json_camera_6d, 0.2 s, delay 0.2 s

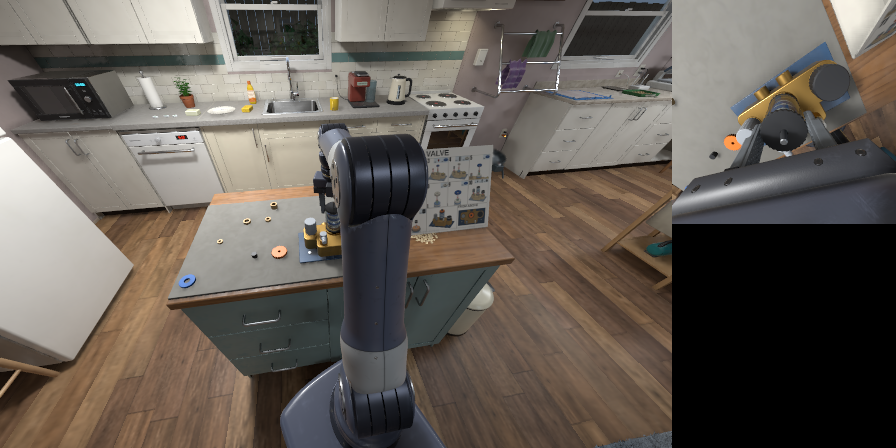R -6 -45 705, 0 74 67, 99 9 -10, 57. Base. Camera 1499, 0 -74 -67
{"arm": {"position": [-0.006, -0.045, 0.705], "rotation": [0.131, -0.664, 0.736, 0.991, 0.088, -0.097], "gripper": 0.057}, "base": [0.000, 0.000, 0.000]}

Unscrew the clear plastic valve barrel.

{"arm": {"position": [-0.006, -0.045, 0.705], "rotation": [0.133, -0.664, 0.736, 0.991, 0.089, -0.098], "gripper": 0.072}, "base": [0.000, 0.000, 0.000]}
